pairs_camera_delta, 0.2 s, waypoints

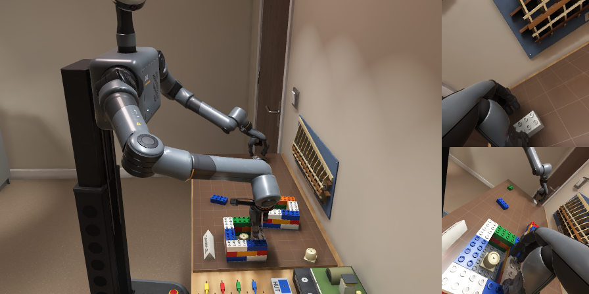R 112 261 1210, -2 92 39, 7 -39 92, 42, tips 17 17 124, 26 76 125, 6 76 125, -13 40 66. L 182 30 1843, -1 92 39, -97 9 -24, 42, tips 17 -17 124, 26 -76 125, 6 -76 125, -13 -40 67. Base. Camera 825, 2 -92 -40

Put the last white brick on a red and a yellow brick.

R: position x=+0 y=+0 z=+0 thumb thumb_x=+0 thumb_y=+0 thumb_z=+0 index index_x=+0 index_y=+0 index_z=+0 ring ring_x=+0 ring_y=+0 ring_z=+0 | L: position x=-1 y=+0 z=-1 grip=+1 thumb thumb_x=+0 thumb_y=+0 thumb_z=+0 index index_x=+0 index_y=+0 index_z=+0 middle middle_x=+0 middle_y=-1 middle_z=+0 ring ring_x=+0 ring_y=+0 ring_z=+0 | base forward=+0 left=+0 turn_left=+0.0
